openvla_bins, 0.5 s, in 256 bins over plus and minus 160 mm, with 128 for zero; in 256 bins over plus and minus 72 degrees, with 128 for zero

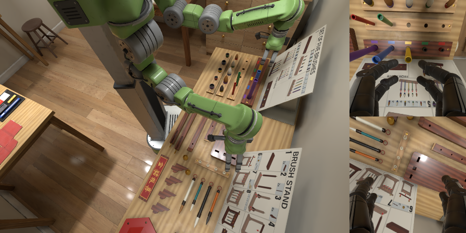R 219 132 683, 15 47 87, 7 -88 47, 126, tips 18 -74 147, 18 74 147, -18 74 147, -18 -74 147. L 466 -284 873, 15 47 87, 45 -81 36, 37, tips 18 27 146, 18 -26 147, -18 -27 146, -18 27 147. Base. Camera 866, -15 -47 -87

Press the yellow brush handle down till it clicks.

128 128 128 128 128 128 255 128 128 128 128 128 128 128 128 128 128 128 128 132 140 152 128 128 128 76 128 128 128 128 128 128 128 128 128 128 128 128 128 128 128
